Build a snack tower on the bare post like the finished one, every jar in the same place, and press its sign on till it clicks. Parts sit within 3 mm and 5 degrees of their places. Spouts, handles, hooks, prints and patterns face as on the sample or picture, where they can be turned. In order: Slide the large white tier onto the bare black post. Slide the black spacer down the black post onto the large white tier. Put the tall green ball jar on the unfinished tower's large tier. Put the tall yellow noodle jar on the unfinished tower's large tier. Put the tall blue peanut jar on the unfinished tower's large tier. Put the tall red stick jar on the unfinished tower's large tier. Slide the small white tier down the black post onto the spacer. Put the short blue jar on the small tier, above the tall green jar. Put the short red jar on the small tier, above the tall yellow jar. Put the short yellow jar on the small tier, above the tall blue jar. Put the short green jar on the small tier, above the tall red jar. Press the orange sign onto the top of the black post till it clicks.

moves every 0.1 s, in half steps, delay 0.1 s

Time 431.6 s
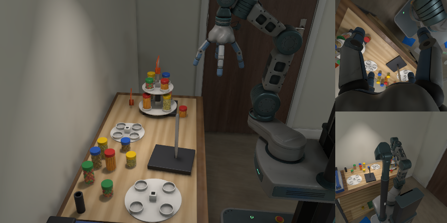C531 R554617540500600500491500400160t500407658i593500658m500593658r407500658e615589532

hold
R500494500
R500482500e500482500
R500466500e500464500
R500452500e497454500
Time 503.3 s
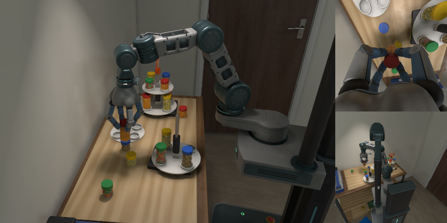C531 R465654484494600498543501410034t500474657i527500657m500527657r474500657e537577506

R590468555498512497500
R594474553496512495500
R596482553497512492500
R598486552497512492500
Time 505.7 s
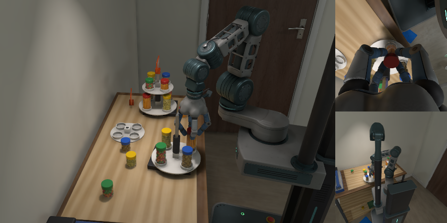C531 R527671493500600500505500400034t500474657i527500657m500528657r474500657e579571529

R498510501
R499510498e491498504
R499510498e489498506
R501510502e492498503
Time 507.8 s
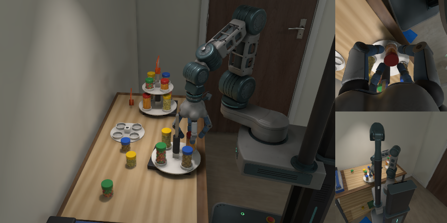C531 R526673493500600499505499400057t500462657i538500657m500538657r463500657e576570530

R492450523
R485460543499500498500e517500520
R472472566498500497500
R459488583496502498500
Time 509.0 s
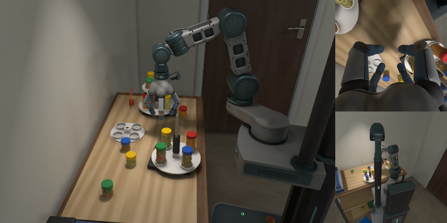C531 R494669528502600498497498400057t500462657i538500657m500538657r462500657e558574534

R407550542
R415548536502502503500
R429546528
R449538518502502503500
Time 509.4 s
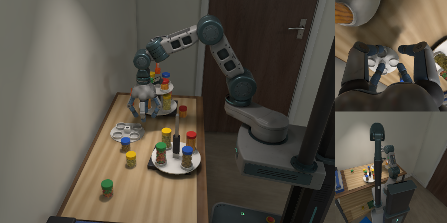C531 R475679538501600499495499400057t500462657i538500657m500538657r462500657e539583535

R467528509
R484516502
hold
hold
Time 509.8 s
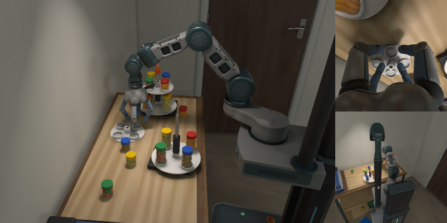C531 R467685541500600500494500400057t500462657i538500657m500538657r462500657e532588535

hold
hold
R500512500
R497524500
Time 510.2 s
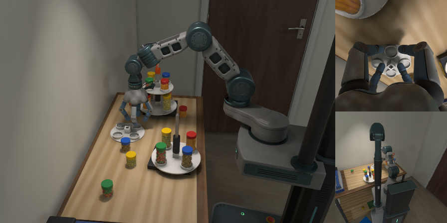C531 R467686541500600500494500400057t500462657i538500657m500538657r462500657e532588535

R497536500499500498500
R500538500
R500532500
R500522500
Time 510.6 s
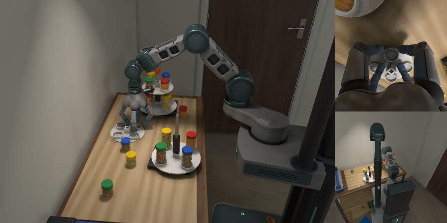C531 R467692541501600500494500400057t500462657i538500657m500538657r462500657e529591536

R500512500
hold
hold
hold
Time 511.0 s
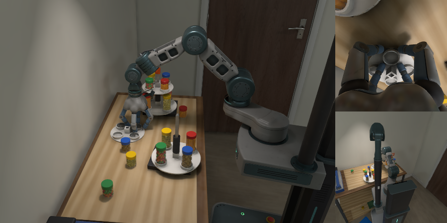C531 R467695541500600500494500400057t500462657i538500657m500538657r462500657e528592536

Rt500504500i496500500m500495500r504500500
hold
Rt500504500r504500500
R500500500500500500500t500504500i496500500m500501500r504500500
Rt500504500i496500500m500501500r504500500
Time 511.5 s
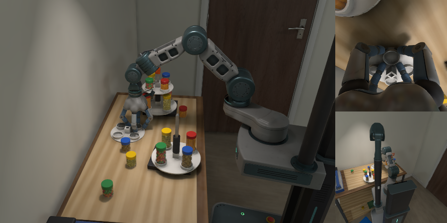C531 R467695541500600500494500400049t500465657i535500657m500534657r465500657e528592536

Rt500504500i499500500r504500500
Rt500504498i493500497m500491497r507500497
Rt500505498i492500497m500489497r508500497
Rt500506498i490500497m500488497r510500497
R500500500t500506498i489500497m500488497r510500497
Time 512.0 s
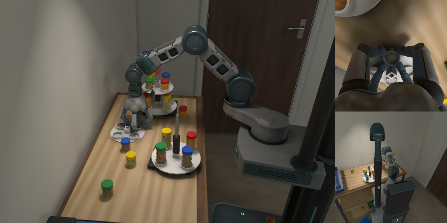C531 R467695541500600500494500400043t500470656i532500657m500533657r470500657e528592536

Rt500506498i488500496m500487496r511500496
Rt500507497i487500495m500486495r512500495
Ri486500495m500485495r514500495
R500500500t500508497i485500494m500483494r515500494
R500494500t500509497i483500494m500482494r516500494
R500484500t500510497i482500493m500481493r517500493
R502468499t500510496i481500492m500480492r518500492
R503454498t500511496i480500492m500478491r519500492
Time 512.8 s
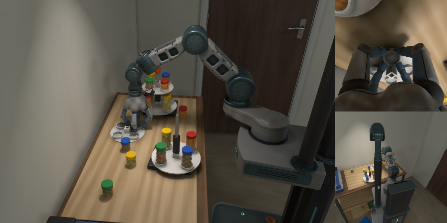C531 R467694541500600500494500400042t500471656i531500657m500532657r470500657e528591536

R509436496498504501500i479500491m500477490r521500491
R516422491498506501500t500512495i478500490m500476489r522500490
R527412485500508503500t500513495i477500490m500474489r523500490
R537408475498510501500t500514494i475500489m500473488r524500489
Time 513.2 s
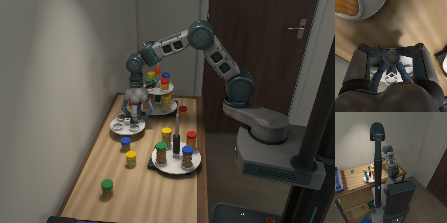C531 R469681540499600499491499400041t500471656i531500657m500532657r470500657e534585535

R545406467498508501500i474500488m500472487r525500488
R550410460498506501500t500515493i473500487m500471486r526500487
R553414454i472500486m500470485
R554418448497502500500t500516493i471500486m500469484r528500486e565476494
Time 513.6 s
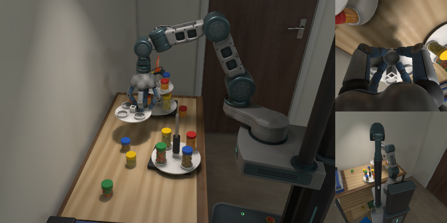C531 R478662533497600499485499401041t500472656i531500657m500532657r471500657e549576532

R556420444496502501500i470500485m500468483r529500485e568480497
R560422446495502504500t500517492i469500484m500467482r530500484e570482498
R563428441495502504500e570484498
R565436437497502502500e564490500
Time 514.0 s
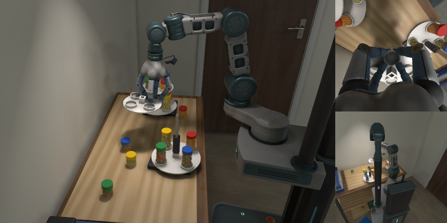C531 R489645522495600497484497401041t500472656i531500657m500532657r471500657e564571531

R567450436
R570464433499502498500
R574480428501502494500
R575490430502502493500
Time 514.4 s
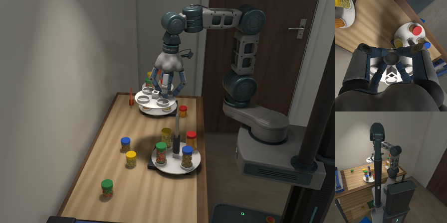C531 R503634509494600497482495402041t500472656i531500657m500532657r471500656e577570531

R567500436502502493500
R557508446502502493500
R543512458502502493500
R529514469
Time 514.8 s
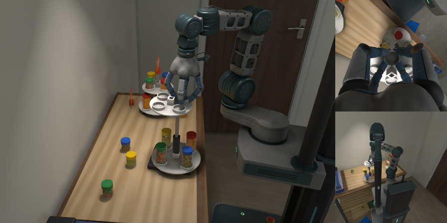C531 R518633495498600499480498402041t500472656i531500657m500532657r471500656e582571532

R519514481500500497500
R510512490
R504506495t500517493m500466482
R502502499
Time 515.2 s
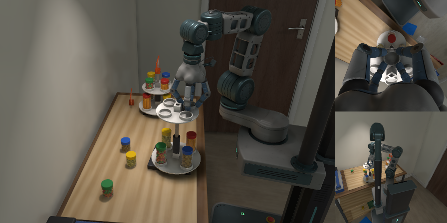C531 R522636491500600500480500402041t500472656i531500657m500532657r471500656e581571533

hold
hold
hold
R498502501498500501500
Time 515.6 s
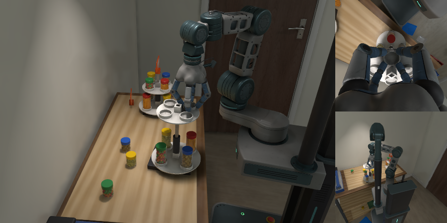C531 R523637490500600500480500402041t500472656i531500657m500532657r471500656e581571533

R500504503496498501500
R501506504
R500508503
R498508501498500501500
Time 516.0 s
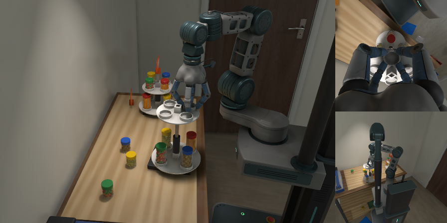C531 R523638491500600498481498402041t500472656i531500657m500532657r471500656e582571533

R500510500
R501510502
R500508500
R500508500
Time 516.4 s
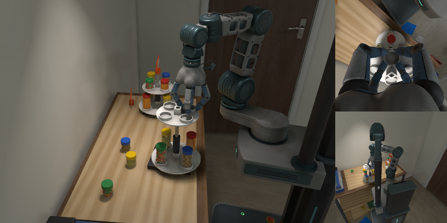C531 R522640491499600498481497402041t500472656i531500657m500532657r471500656e582571533

R500508500
hold
Rt500516493m500465481
hold
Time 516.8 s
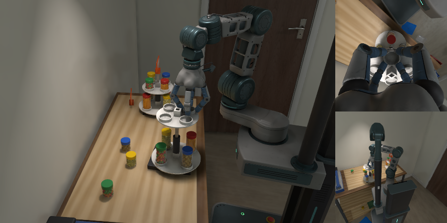C531 R522641491500600498481497402041t500472656i531500657m500532657r471500656e582571533

hold
R500510500
R502522499
R502540499
R500554500
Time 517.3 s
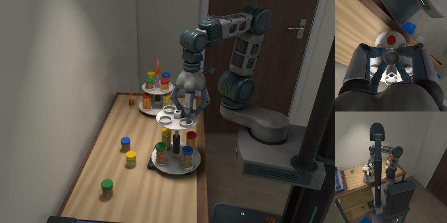C531 R522645491499600497481497402041t500472656i531500657m500532657r471500656e582571533

R500564500
R501564502
R501554502
R500540500
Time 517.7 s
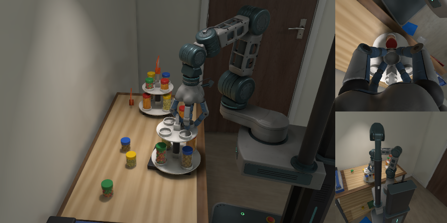C531 R523658491500600498481498402041t500472656i531500657m500532657r471500656e580571532

R500524500
R500514500
R500506500
hold
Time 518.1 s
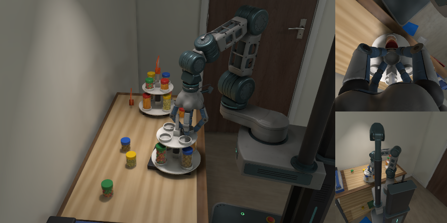C531 R522663491500600498481498402041t500472656i531500657m500532657r471500656e578570530

Rt500515494i468501483m501465480r529501485
hold
Rt500512495i475501488m500473486r523501489
Rt500504499i491500497m500490497r508500497
R500498500t500499500i501500500m500501500r499500500
Rt500497500i503500500m500503500r497500500
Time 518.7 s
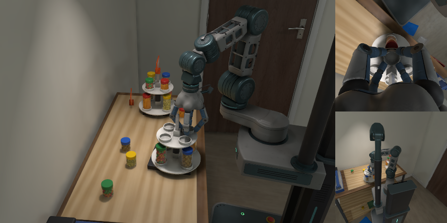C531 R522663491499600498481497402041t500471656i531500657m500532657r470500657e578570530

R500496500t500495500i505500500m500505500r496500500
R500492500
R501484502i502500500m500502500r497500500
R501472502t500497500i502500500r497500500
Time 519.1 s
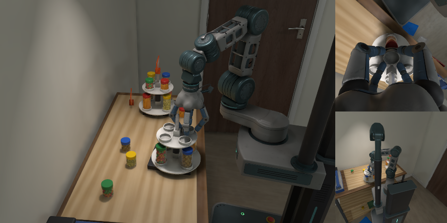C531 R522662491499600497481497402051t500467656i535500657m500537657r466500657e578570531

R501462504t500497501r497500500
R507454517500498500500t500497501
R513450530499496498500
R513450545497496500500r499500500
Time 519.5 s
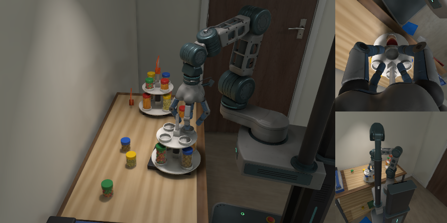C531 R523655492499600497481497402055t500463657i537500657m500538657r463500657e582571533

R505454551497496500500t500499500
R490466547499496498500
R470482540i501500500
R445496530
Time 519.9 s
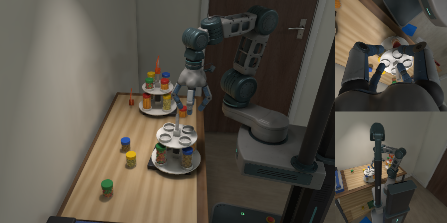C531 R524645502499600495484495401056t500462657i537500657m500538657r463500657e589572536

R426506525
R409518518502502499500
R398528510
R397536502503502500500
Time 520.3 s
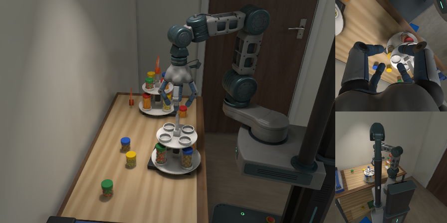C531 R510646508501600496484496401056t500462657i538500657m500538657r462500657e577570531

R399540495502502503500
R402546488504500505500
R405554483
R409560478504500502500
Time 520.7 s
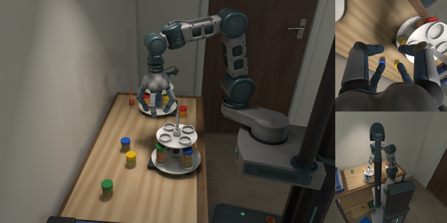C531 R489654508501600497484497401056t500462657i538500657m500538657r462500657e556572525

R412562475504502502500
R417564475
R423566477
R440560482
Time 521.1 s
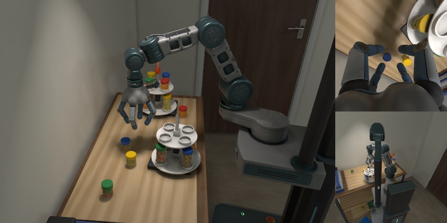C531 R470667503501600499483499401056t500462657i538500657m500538657r462500657e537580518

R457550485502500503500
R474536489
R488526494
R496512498
